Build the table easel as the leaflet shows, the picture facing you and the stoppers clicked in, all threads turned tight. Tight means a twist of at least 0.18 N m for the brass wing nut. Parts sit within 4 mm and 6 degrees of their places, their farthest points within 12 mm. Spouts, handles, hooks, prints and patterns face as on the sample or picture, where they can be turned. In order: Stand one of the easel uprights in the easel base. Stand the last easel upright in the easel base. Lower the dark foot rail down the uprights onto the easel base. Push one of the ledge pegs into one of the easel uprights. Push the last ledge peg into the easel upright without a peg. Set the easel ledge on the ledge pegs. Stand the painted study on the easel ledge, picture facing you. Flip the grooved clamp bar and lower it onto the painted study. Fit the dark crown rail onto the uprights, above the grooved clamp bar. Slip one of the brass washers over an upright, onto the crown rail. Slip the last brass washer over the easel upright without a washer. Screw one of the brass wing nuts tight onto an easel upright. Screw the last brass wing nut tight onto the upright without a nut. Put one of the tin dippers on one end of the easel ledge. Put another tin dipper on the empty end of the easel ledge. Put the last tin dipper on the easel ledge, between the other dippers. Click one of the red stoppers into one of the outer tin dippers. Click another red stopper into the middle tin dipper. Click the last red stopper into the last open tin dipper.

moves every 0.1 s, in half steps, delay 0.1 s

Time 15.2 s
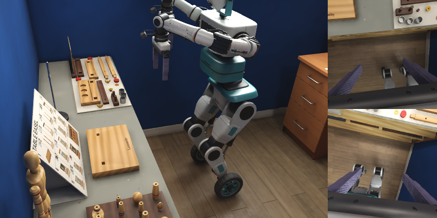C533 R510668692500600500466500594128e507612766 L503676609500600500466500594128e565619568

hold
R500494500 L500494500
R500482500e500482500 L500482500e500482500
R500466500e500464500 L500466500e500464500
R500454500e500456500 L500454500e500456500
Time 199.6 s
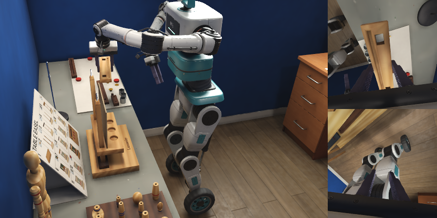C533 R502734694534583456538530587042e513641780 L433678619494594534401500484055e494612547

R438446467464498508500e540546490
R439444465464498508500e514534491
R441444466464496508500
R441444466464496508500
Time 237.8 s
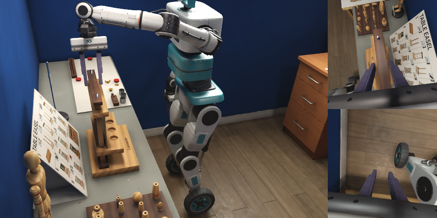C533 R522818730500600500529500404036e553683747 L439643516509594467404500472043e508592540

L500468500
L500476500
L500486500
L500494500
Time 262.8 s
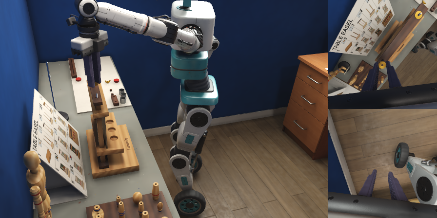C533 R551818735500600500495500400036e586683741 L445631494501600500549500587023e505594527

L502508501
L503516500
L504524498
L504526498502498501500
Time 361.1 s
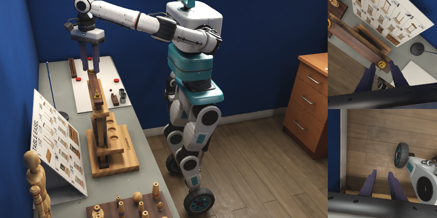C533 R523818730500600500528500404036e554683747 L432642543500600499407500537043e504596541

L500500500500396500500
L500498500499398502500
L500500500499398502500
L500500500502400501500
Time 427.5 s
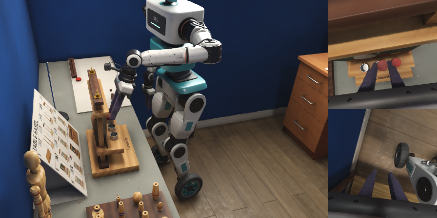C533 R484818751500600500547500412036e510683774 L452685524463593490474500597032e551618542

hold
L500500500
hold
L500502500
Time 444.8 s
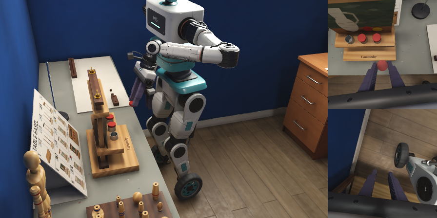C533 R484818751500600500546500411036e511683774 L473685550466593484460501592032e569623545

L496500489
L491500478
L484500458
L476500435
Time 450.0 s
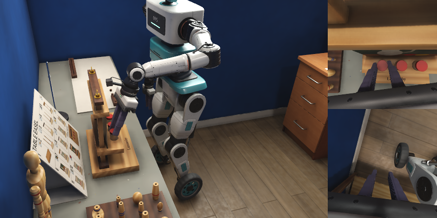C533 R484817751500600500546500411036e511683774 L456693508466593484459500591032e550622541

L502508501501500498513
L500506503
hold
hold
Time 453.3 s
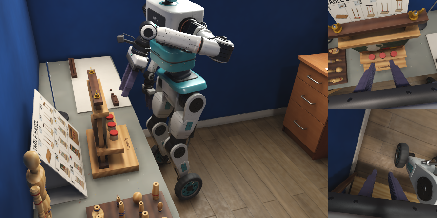C533 R484818751500600500546500411036e511683774 L467657527463592489473501596045e561617543

L547496514
L528498509
L512500504
L504500501
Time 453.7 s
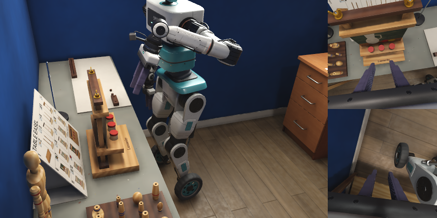C533 R484818751500600500546500411036e511683774 L476656530463592489473501596045e571621546

hold
hold
hold
hold
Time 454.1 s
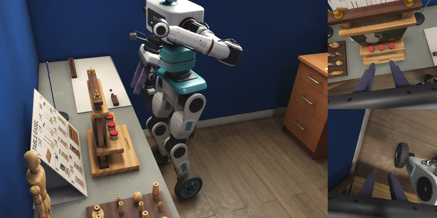C533 R484818751500600500546500411036e511683774 L477656530464593489473500596045e571621546

hold
hold
hold
hold
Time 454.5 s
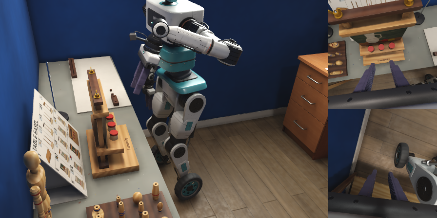C533 R484818751500600500546500411036e511683774 L477656530464593489473500596045e571621546

done
